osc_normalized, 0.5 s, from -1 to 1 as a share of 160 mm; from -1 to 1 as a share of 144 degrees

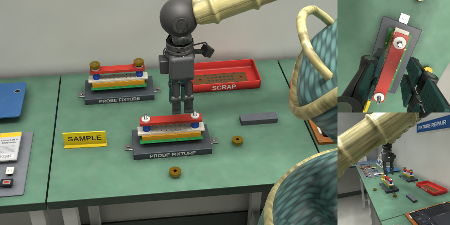R 664 -121 139, 0 0 -100, -89 46 0, 36. Camera -243 524 963, 66 -44 -61, -57 -82 -3

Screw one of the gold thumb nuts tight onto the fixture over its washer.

[-0.363, -0.505, -0.108, 0.000, -0.002, 0.101, 0.31]
